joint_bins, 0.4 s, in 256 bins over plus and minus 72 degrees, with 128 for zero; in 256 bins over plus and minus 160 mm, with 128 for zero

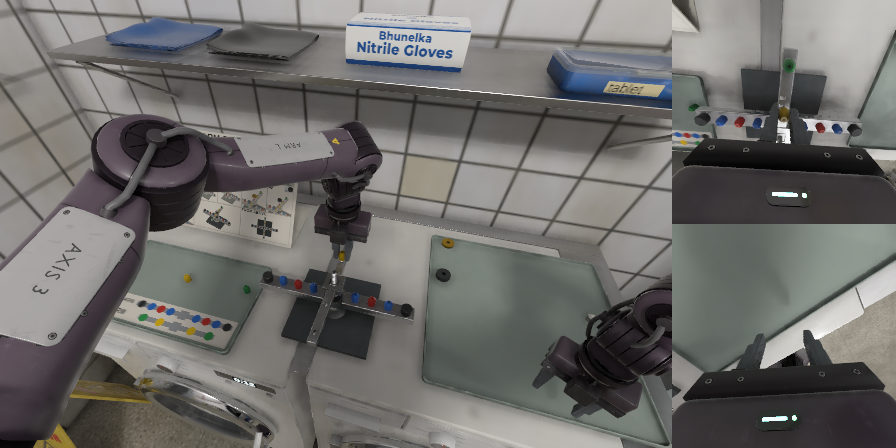R joints 105 79 -127 115 -68 -7 -17, 369 -368 77, 0 0 -100, -63 -77 0, 55. L joints 100 2 -119 56 -71 24 -44, 598 44 150, 0 0 -100, -17 -99 0, 15. Torso joints 811. Base. Camera 139 7 677, 72 8 -69, 11 -99 0

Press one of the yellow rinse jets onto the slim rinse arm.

128 128 128 128 128 128 128 127 126 127 127 125 129 129 127 0 128 128 128 128
